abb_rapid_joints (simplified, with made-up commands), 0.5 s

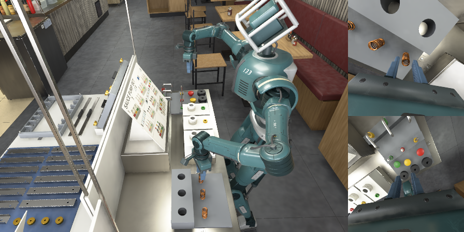R joints 119 74 -104 120 104 -98 67, 363 -319 262, 0 0 -100, -34 -94 0, 27. L joints 93 76 -115 122 -101 71 -115, 348 331 66, 0 0 -100, 30 -96 0, 34. Torso joints 424. Base. Camera 418 992 913, 4 -79 -61, -100 0 -6
T_ROB_R: MoveAbsJ [118.5,73.7,-104.0,120.3,103.8,-97.7,66.5], v10, fine, tool0;
T_ROB_R: g_MoveTo 27.1;
T_ROB_L: MoveAbsJ [93.4,76.0,-115.4,121.8,-101.5,71.1,-115.2], v10, fine, tool0;
T_ROB_L: g_MoveTo 33.7;
Set_torso [424.1];
Set_base [0.0,0.0,0.0];

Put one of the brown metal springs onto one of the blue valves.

T_ROB_L: MoveAbsJ [92.4,75.7,-115.7,121.4,-102.3,70.0,-115.0], v20, fine, tool0;
